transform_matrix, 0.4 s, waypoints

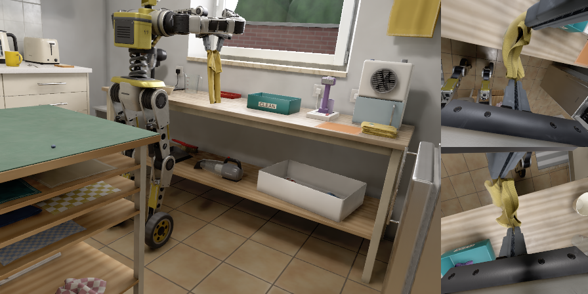R 476 -167 1128, -14 14 -98, 4 99 14, 3. L 363 -163 1129, -3 -31 -95, 2 -95 31, 3. Base. Camera -1304 -1325 1121, 82 50 -28, 54 -84 8
right matrix: -0.989 0.038 -0.141 0.476 0.018 0.990 0.140 -0.167 0.145 0.136 -0.980 1.128; gripper: 0.003
left matrix: 0.999 0.016 -0.032 0.363 0.005 -0.952 -0.306 -0.163 -0.036 0.306 -0.951 1.129; gripper: 0.003
base: 0.000 0.000 0.000

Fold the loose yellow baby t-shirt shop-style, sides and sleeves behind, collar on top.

right matrix: -0.989 0.037 -0.141 0.476 0.018 0.990 0.139 -0.144 0.145 0.135 -0.980 1.105; gripper: 0.001
left matrix: 0.999 0.016 -0.033 0.362 0.006 -0.952 -0.307 -0.141 -0.036 0.306 -0.951 1.105; gripper: 0.000
